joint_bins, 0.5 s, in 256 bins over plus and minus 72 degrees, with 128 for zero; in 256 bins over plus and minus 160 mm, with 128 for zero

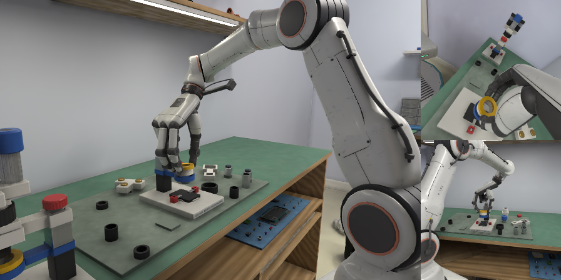R joints 4 25 81 -6 114 -152, 566 71 126, -8 -3 -100, -31 95 -1, 45, tips 21 32 177, 34 99 178, 9 99 178, -15 61 80, -31 59 72. Torso joints 328. Base. Camera -117 462 359, 80 -56 -21, -57 -82 1

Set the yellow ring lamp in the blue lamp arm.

129 123 136 136 117 126 56 128 128 128 128 128 128 128 128 128 128 128 128 128 128 128 128 128 128 128
